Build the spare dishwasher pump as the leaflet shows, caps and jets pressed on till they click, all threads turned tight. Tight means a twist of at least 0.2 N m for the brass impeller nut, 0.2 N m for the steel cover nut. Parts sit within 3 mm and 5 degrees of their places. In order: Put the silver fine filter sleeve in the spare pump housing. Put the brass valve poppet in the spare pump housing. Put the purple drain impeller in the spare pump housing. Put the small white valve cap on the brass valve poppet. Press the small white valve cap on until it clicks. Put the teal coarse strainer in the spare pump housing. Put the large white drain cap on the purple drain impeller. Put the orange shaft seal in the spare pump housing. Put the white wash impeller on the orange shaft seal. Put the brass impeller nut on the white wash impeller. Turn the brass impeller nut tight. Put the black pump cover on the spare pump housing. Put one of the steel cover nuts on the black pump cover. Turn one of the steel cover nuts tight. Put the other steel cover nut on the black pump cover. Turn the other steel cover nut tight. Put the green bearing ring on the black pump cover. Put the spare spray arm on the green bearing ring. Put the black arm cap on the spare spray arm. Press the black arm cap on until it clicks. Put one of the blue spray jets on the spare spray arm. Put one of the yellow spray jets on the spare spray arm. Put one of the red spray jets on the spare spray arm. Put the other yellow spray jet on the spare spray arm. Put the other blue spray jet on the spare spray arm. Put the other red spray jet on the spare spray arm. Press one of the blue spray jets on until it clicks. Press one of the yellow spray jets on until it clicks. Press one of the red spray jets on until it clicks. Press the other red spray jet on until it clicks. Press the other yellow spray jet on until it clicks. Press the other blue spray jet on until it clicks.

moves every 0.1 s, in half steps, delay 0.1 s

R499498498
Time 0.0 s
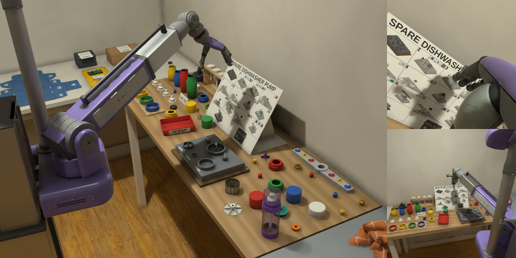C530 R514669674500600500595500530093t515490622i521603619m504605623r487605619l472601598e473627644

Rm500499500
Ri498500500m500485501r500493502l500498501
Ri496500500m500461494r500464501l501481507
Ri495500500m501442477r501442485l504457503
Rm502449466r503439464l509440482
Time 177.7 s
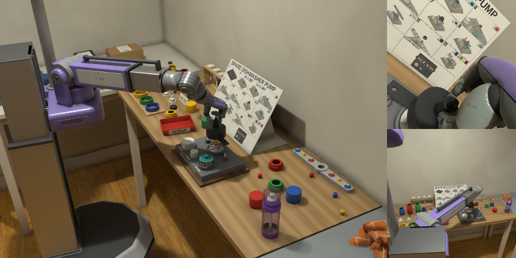C530 R511713623500600501590500544003t515530621i515565622m507533570r493529564l483531556e466666620

hold
R500500502
hold
hold
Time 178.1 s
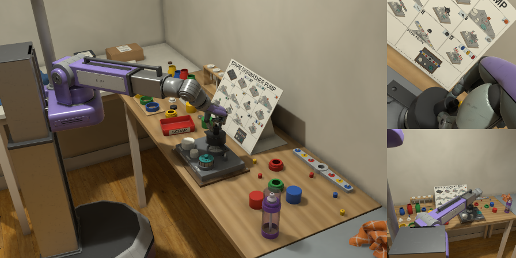C530 R511717623500600501590500544003t515530621i515565622m507533570r493529564l483531556e467668620

hold
hold
R498498502
R497500504
hold
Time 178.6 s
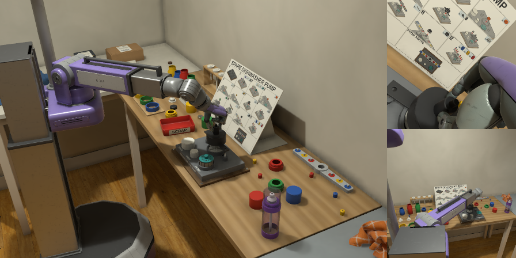C530 R511717623500600501590500544003t515530621i515565622m507533570r493529564l483531556e466668620

R500498502
hold
hold
hold
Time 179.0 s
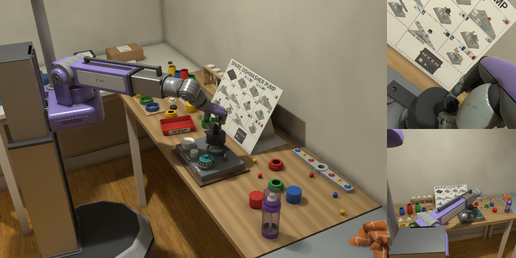C530 R511717623500600501590500544003t515530621i515565622m507533570r493529564l483531556e466668620

R498502500
R498508500
R498510500
R500510500
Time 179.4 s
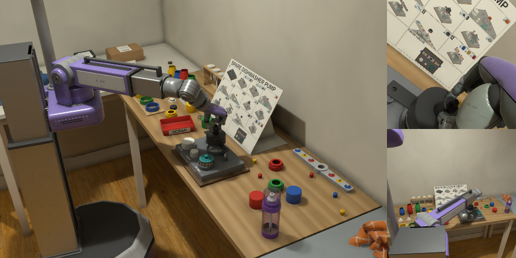C530 R511718623500600501590500544003t515530621i515565622m507533570r493529564l483531556e466669620

R500510500
R498510502
R498510502
R500508500
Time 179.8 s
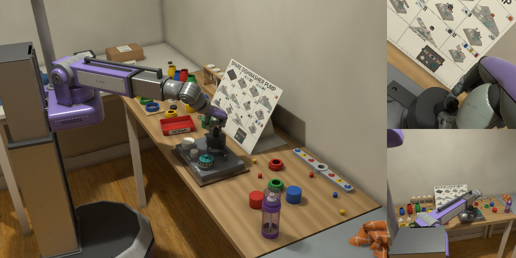C530 R511721623500600501590500544003t515530621i515565622m507533570r493529564l483531556e466671620

R500508500
R500508500
R498508502
R498508500
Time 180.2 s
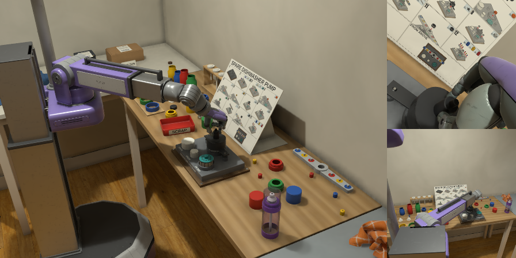C530 R511723623500600501590500544003t515531621i515565622m507533570r493529564l483531556e466673620

R498508500
R500508500
R500506502
hold
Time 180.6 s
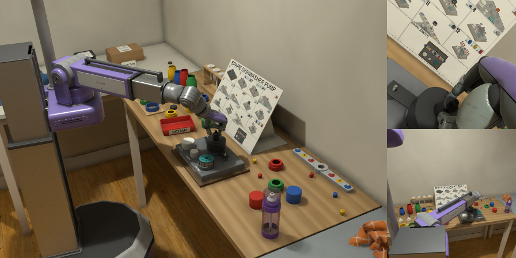C530 R511725623500600501590500544003t515531621i515565622m507533570r493529564l483531556e466675620

hold
hold
Rt501505499i501495500
Rt500501500i500499500r500500499
Rt500499500i500501500r500500499
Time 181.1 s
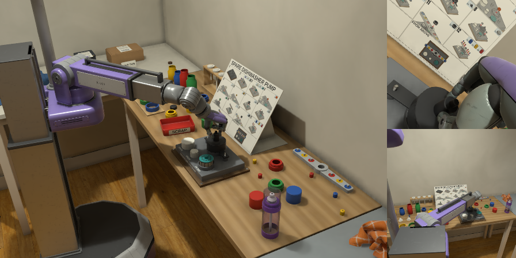C530 R511725623500600501590500544004t515530621i515565623m507533570r493529564l483531556e466675620

Rr499500500
Rt500499500i500501500r499500500
Rt500499500i500501500r500500499
Rt500498500i500502500r501500500
Ri500502500
Rt500496500i500502500m500500504r500500503l500500504
Ri500503500m500501505r499499505l500500505
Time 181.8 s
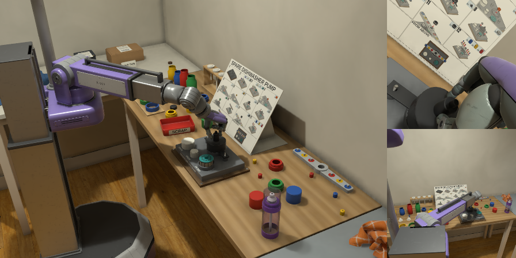C530 R511725623500600501590500544008t515527622i515568623m507533570r493528564l483531557e466675620

Rt500497500m499502511r499501508l499501509
R498482500m499501506l500500505
R498454500i499501500m500500508r499501504
R498420502498504498500t500499500i499502500m500502507r499501503l500500505
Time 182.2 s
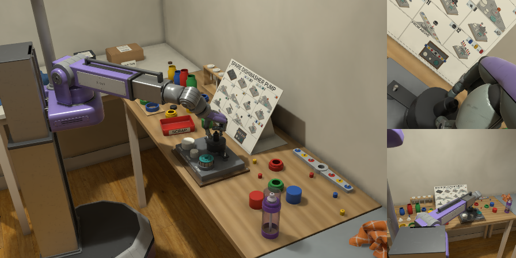C530 R511723623500600501590500544013t515524622i515571623m506534579r492529573l482531564e466672620

R499390506496510497500m500502507r500501503
R497376522496514497500i500501500m500501503r500501503
R493376543494516499500m500501502r500501502l500501502
R489392573494518499500l500501502
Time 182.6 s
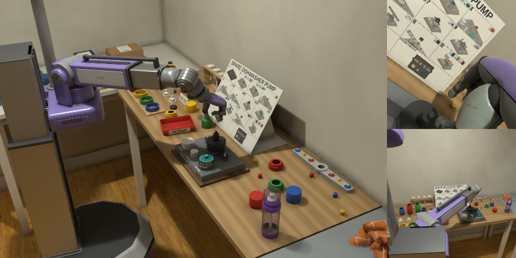C530 R511701626502600498593499537016t515523622i515573623m507535586r492530577l482531569e464652627

R485414603494518499500
R483440621496516499500
R480458633496516499500l500501501
R481468637496516499500
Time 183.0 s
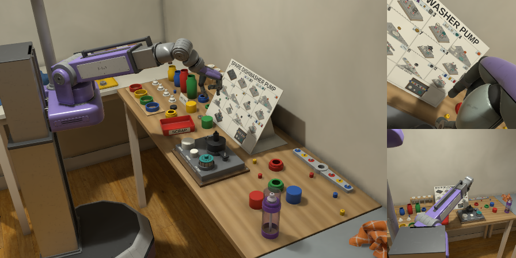C530 R508685647502600494597500526016t515523622i515572623m507536587r492531578l482532570e458641651

R482474635495516497500
R482476635494516499500
R480480637496518499500
R481482639496518499500
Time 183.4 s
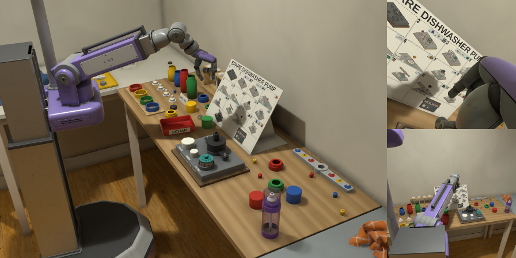C530 R505680674502599489599500514016t515523622i515572623m507536587r492531578l482532570e453638678

R481486637496516499500
R483490639496516499500
R483492638496516501500
R484496636496516501500
